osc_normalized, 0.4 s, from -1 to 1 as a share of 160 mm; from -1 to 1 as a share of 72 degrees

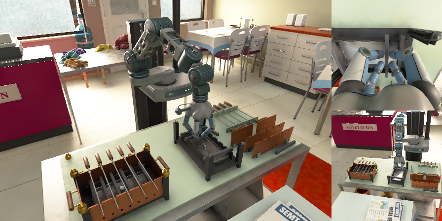R 548 -95 86, 0 0 -100, -68 74 0, 25, tips 0 -22 157, 22 0 158, 0 22 157, -22 0 157. Base. Camera 1155 -561 623, -78 40 -49, 48 88 -3

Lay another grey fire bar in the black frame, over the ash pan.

[-0.026, 0.041, 0.254, 0.000, 0.000, -0.056, 0.67, 0.000, 0.000, 0.000, 0.009, 0.000, 0.000, 0.000, 0.004, 0.006, -0.004, 0.000, 0.006, 0.000, 0.000, 0.000]
